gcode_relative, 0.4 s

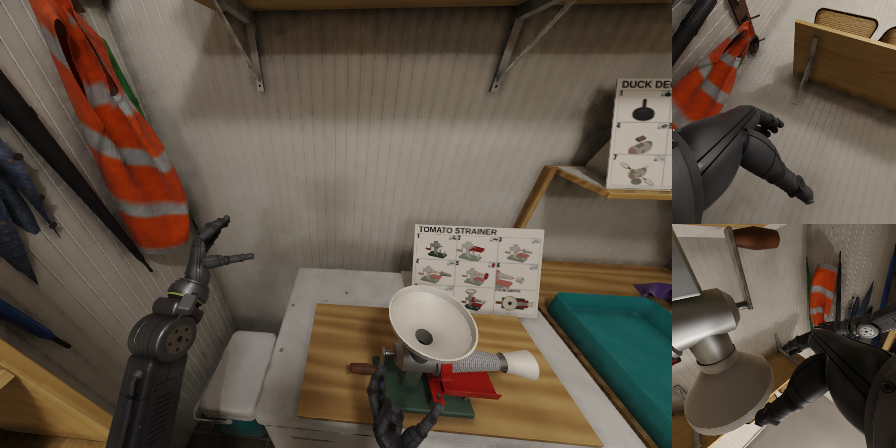R 317 -104 237, 65 -35 68, 51 86 -5, 81, tips 13 -10 103, 20 88 105, 6 89 105, -8 34 53, -18 33 49. L 508 243 401, 77 -64 0, -53 -64 -55, 81, tips 13 10 103, 18 -89 104, 3 -90 105, -11 -90 102, -24 -88 86. Base. Camera 140 7 684, 84 6 -54, 7 -100 0

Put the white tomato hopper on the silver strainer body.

T1 G91 G1 X-1.0 Y0.8 Z0.6
T1 M100 (ring) 0.0 0.1 1.2
